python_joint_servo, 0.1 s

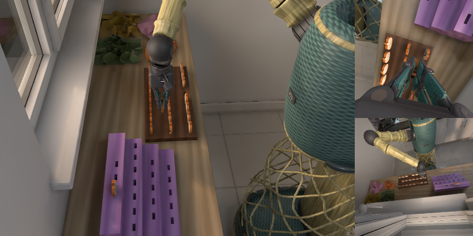R joints 130 32 43 120 -68 -57 158, 624 -122 155, 0 -1 -100, 100 -2 0, 7. Torso joints 664. Camera 669 877 1026, -7 -72 -69, -100 9 1
arm.servo_j([2.272, 0.563, 0.742, 2.094, -1.192, -0.987, 2.760])
arm.gripper.move(0.007)
torso.move(0.664)

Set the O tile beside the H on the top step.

arm.servo_j([2.236, 0.478, 0.795, 2.011, -1.145, -0.990, 2.767])
arm.gripper.move(0.000)
